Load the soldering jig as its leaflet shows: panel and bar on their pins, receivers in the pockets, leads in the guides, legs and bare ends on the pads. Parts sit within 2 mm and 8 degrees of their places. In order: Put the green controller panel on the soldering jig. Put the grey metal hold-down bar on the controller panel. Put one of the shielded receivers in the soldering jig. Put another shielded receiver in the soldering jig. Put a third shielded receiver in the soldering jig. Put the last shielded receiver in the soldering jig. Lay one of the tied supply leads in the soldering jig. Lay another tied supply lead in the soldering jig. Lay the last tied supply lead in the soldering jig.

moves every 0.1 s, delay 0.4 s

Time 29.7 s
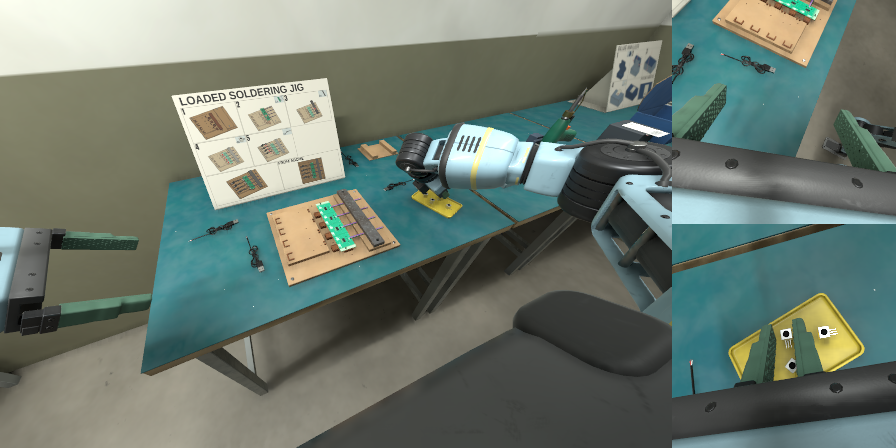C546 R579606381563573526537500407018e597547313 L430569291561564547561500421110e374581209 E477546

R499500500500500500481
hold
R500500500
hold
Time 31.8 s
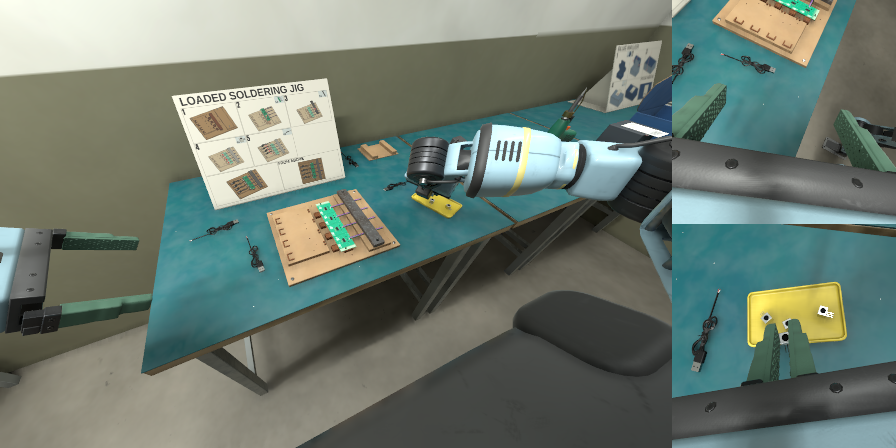C546 R567597373543573553578500437011e608542307 L430569291561564547561500421110e374582209 E477546

R483496490500481500500
R482497490500481500500
R482497490500481500500e509497492
R482498489500481500500e511497491
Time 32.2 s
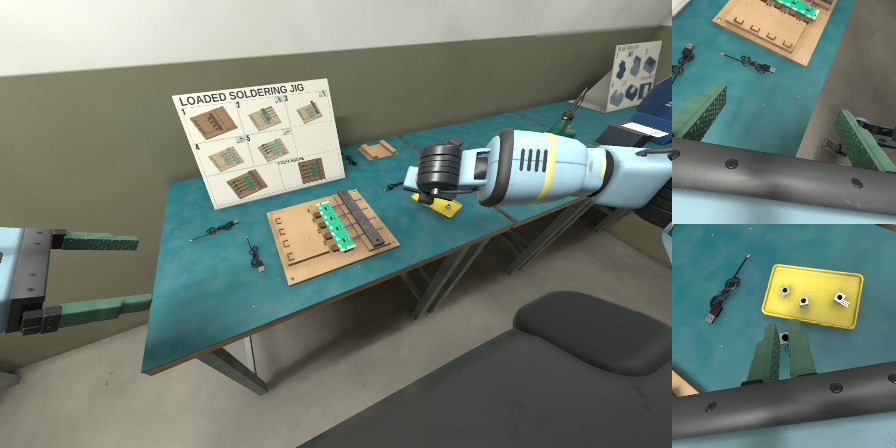C546 R559595369526573563593500462011e613542303 L430569291561564547561500421110e374582209 E477546

R482498490500481501500e510499491
R483498490499481501500e510499491
R483498490500481500500
R482498489500480500500
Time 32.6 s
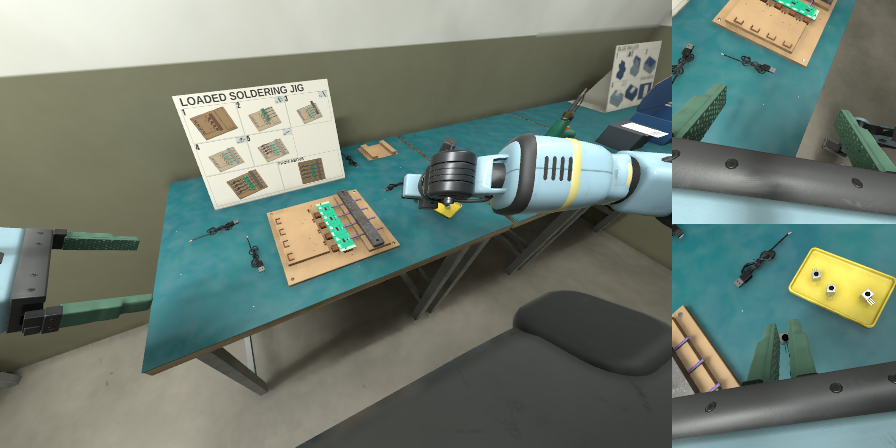C546 R551594364507573568600500490011e618542300 L430569291561564547561500421110e374582209 E477546

R482498489500480500500
R483499490500481500500
R483499490500481500500
R482499489499481500500
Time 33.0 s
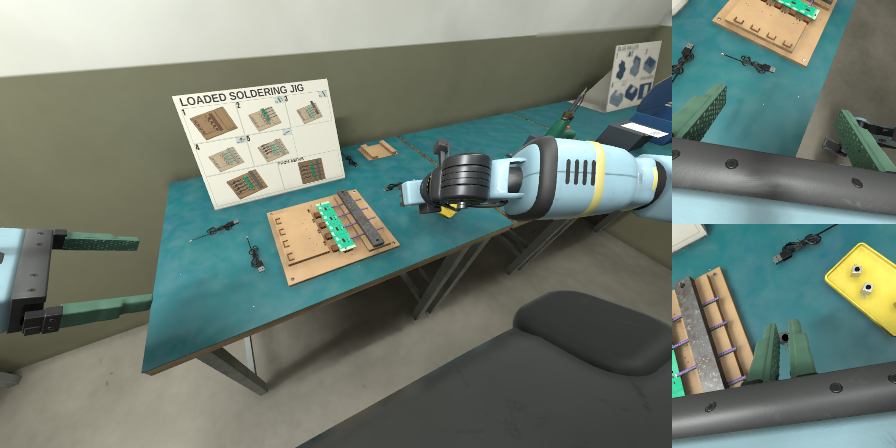C546 R543593360487573567598500520011e621541296 L430569291561564547561500421110e374582209 E477546

R482500489499481501500
R482500490500481501500
R483500490500481500500
R483500489500481500500e499495502
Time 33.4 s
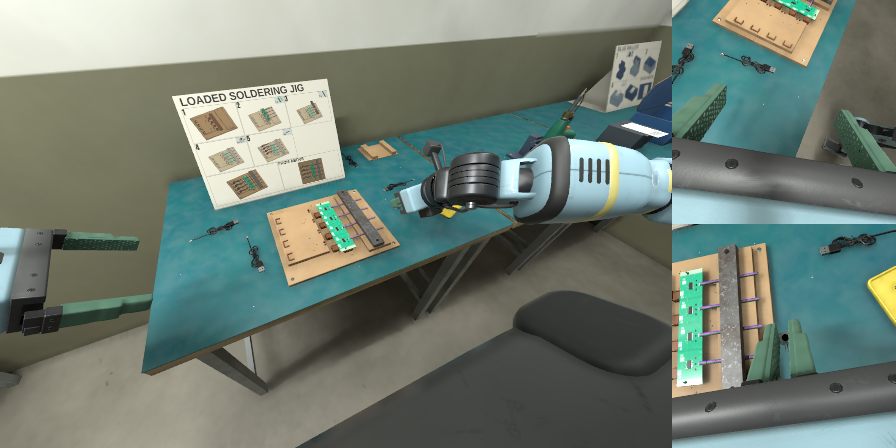C546 R536592355468573560588499547011e624542294 L430569291561564547561500421110e374582209 E477546

R482500490500481500500
R482500490500481500500
R483501489500480500500
R483502489500480500500
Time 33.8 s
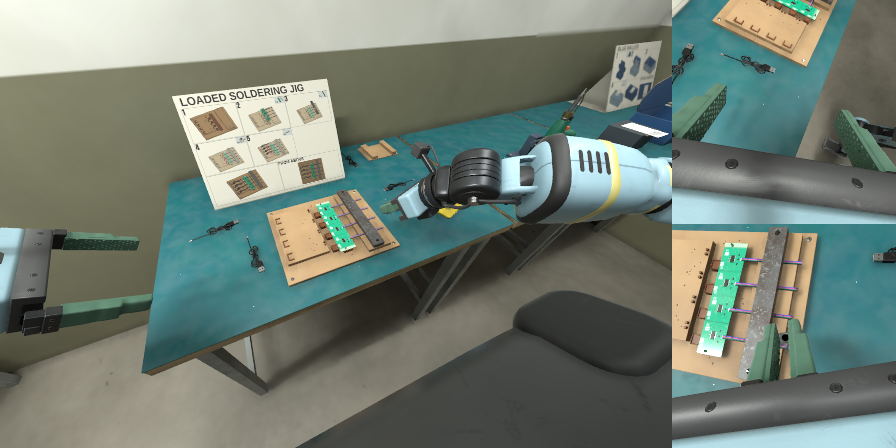C546 R528592351452573549571500570011e624542293 L430569291561564547561500421110e374582209 E477546

R482502489500481500500
R482502490500481500500
R482502490500481500500
R483501489500481500500
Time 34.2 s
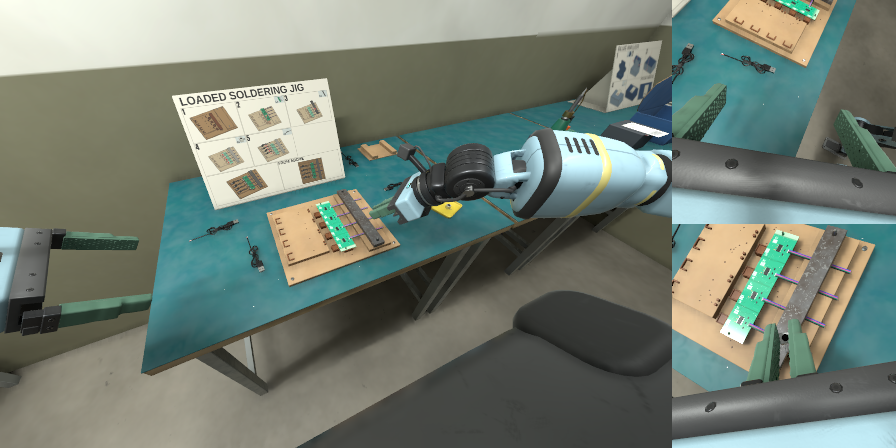C546 R520592346440573533548500588011e622540295 L430569291561564547561500421110e374581209 E477546

R483501489500480500500
R482502489500480500500
R482502490500481500500
R483502490500481500500e480502514
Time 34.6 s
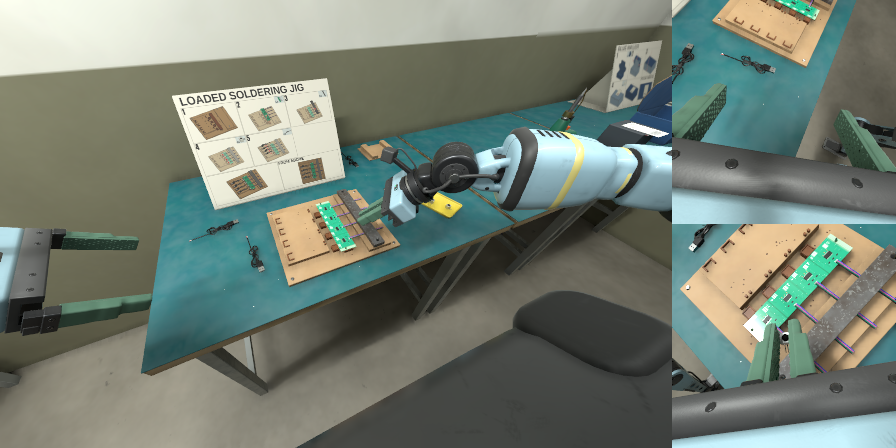C546 R512593341434573515521500598011e618540299 L430569291561564547561500421110e374581209 E477546

R483503490500481501500e480503513
R484505490500482501500e480506512
R486511491500484500500e481506511
R488516492500487500500e481509510
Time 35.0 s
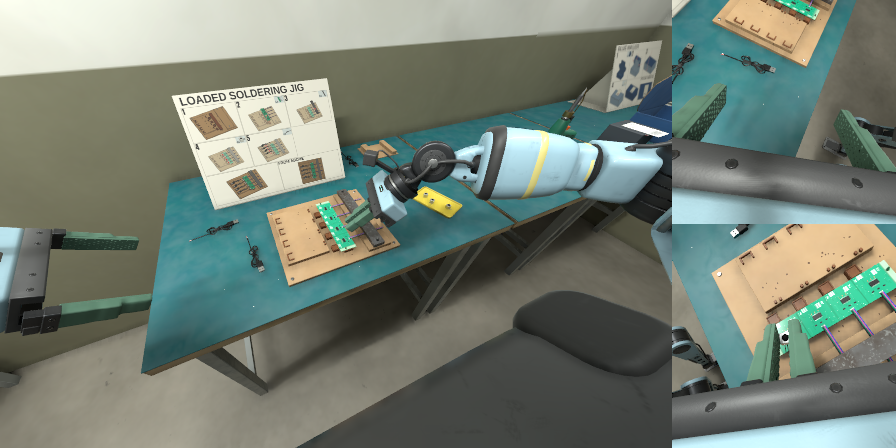C546 R504594337432573495492500600011e611542305 L430569291561564547561500421110e374581209 E477546

R492517496500492500500
R497515498500496500500
R500510499
hold
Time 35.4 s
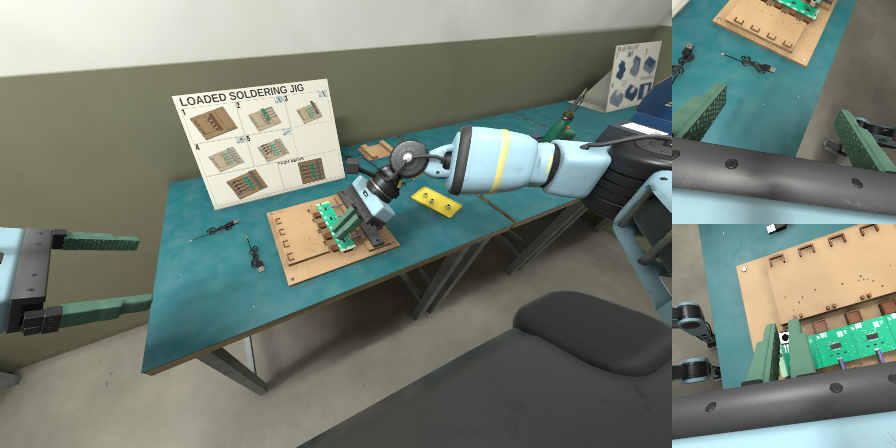C546 R498598333436573477466500594011e602544311 L430569291561564547561500421110e374581209 E477546

hold
hold
R499502500501501500500
R498504500
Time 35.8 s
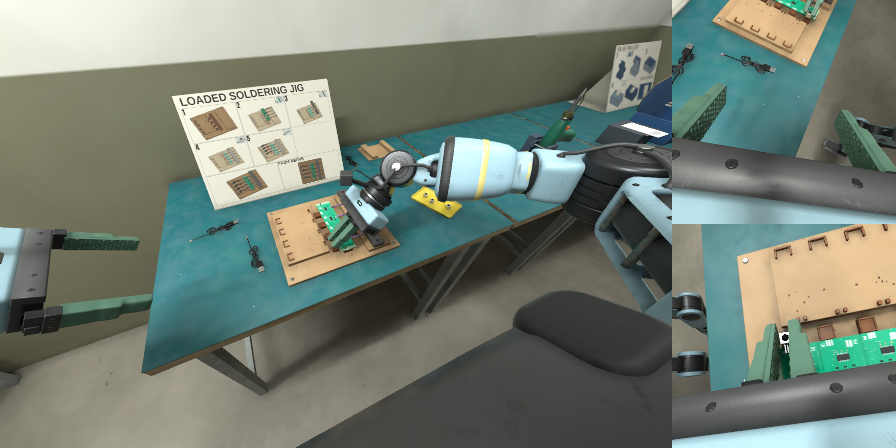C546 R496603332437573473461500592011e598548312 L430569291561564547561500421110e374582209 E477546

R499504500
R500503500
R500503500
hold
R500502500
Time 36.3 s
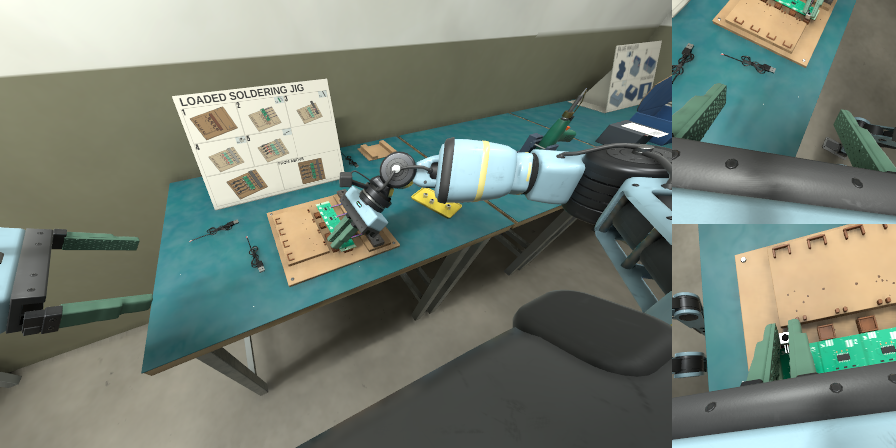C546 R496604332437573475462499592011e598548312 L430569291561564547561500421110e374582209 E477546

R500502500
hold
hold
R500501500500500500510
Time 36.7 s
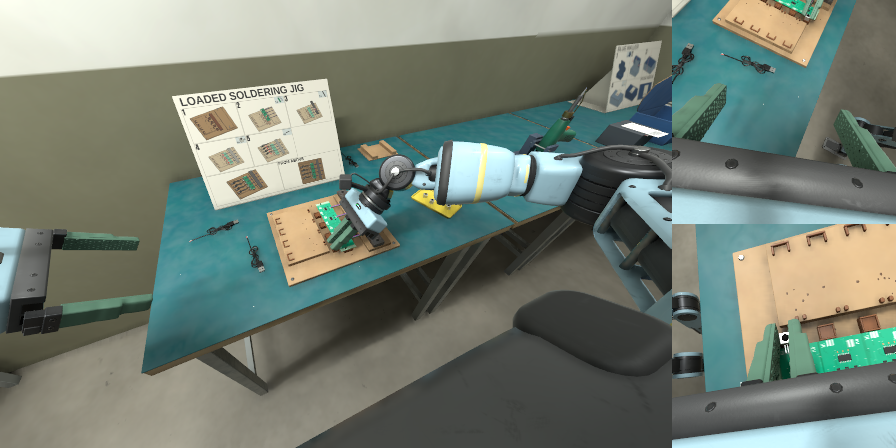C546 R496605332437573475462499592011e598548312 L430569291561564547561500421110e374582209 E477546

R500501500500500500506
hold
hold
R501494500
R502483501
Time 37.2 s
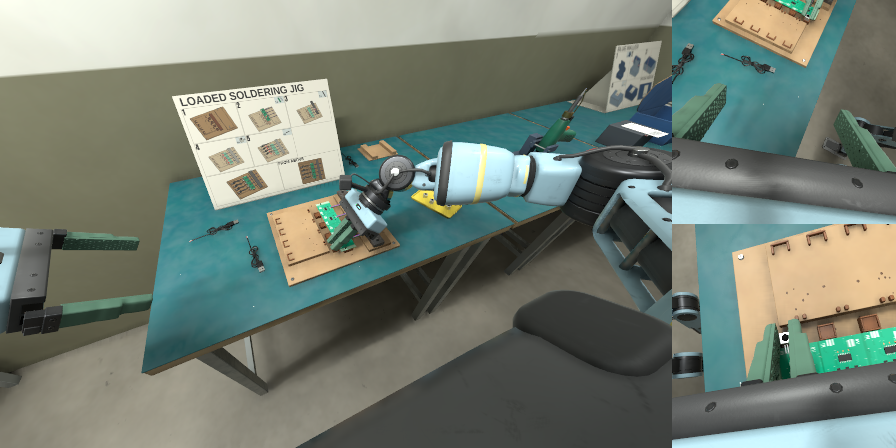C546 R496605332437573475462499592016e598549312 L430569291561564547561500421110e374582209 E477546

R511475507500502500500
R525475515500504500500
R537480522500506500505
R544488527500508501500e525494485
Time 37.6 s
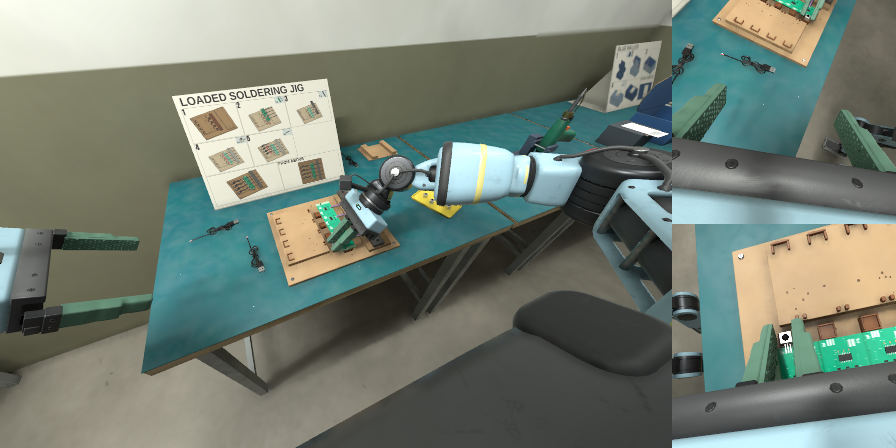C546 R496605332437573475462499592017e598548312 L430569291561564547561500421110e374582209 E477546

R546494529499509501500
R546496530499509501500
R546497530500509500500
R547499530500509500500
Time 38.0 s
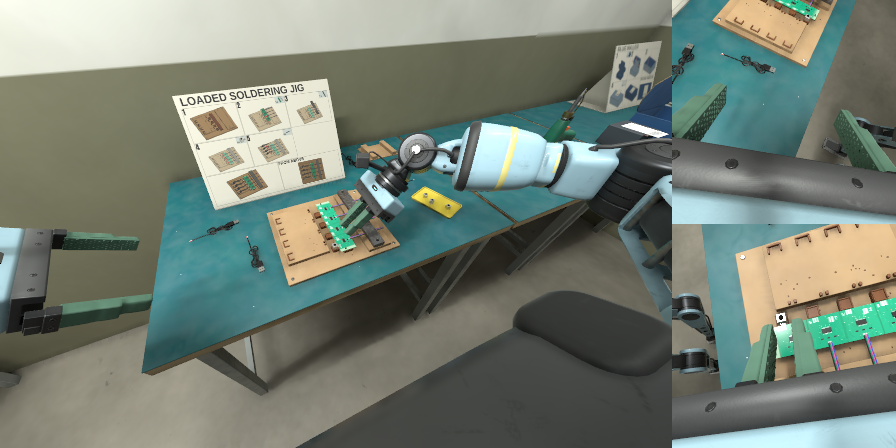C546 R506595338435573479467499594022e606545308 L430569291561564547561500421110e374582209 E477546

R547500530500509501500
R547502530500509501500
R547503530500510501500e508499493
R546504530500510501500e504498497
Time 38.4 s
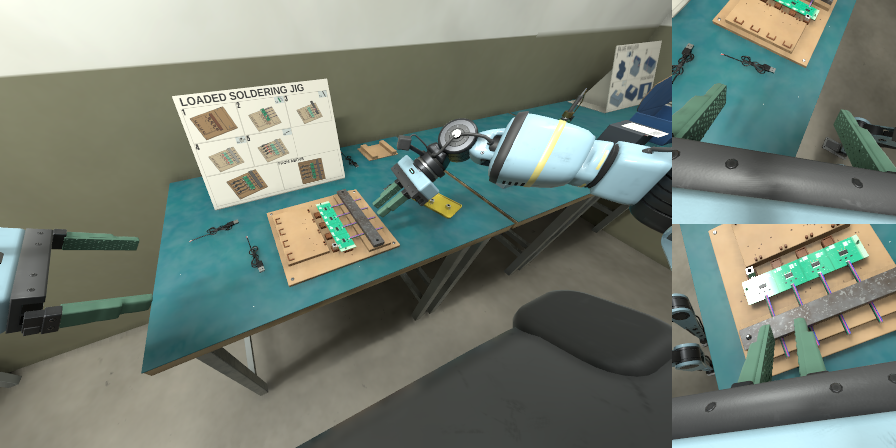C546 R526592351432572487481499598022e616544301 L430569291561564547561500421110e374582209 E477546

R546504530500509500500
R546505530500509500500
R544506528500509501500
R539506525500508501500
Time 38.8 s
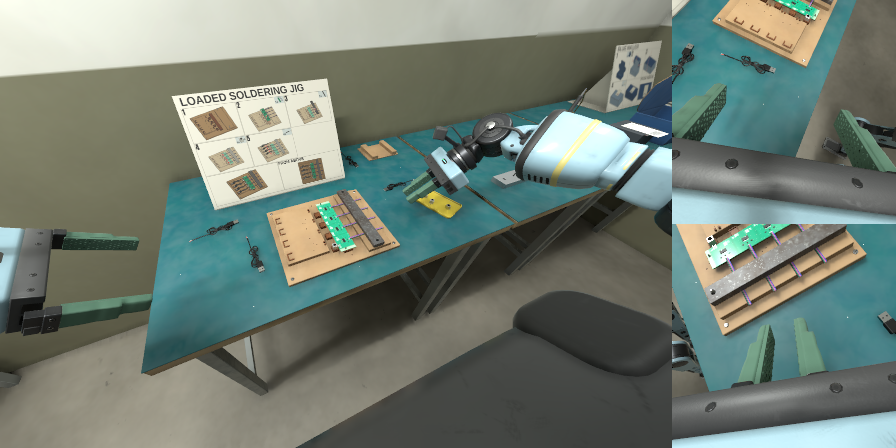C546 R547593364430571497495499600022e620545297 L430569291561564547561500421110e374581209 E477546

R530505520500507500500
R521503515501505500500
R512502509
R505501504500501500500
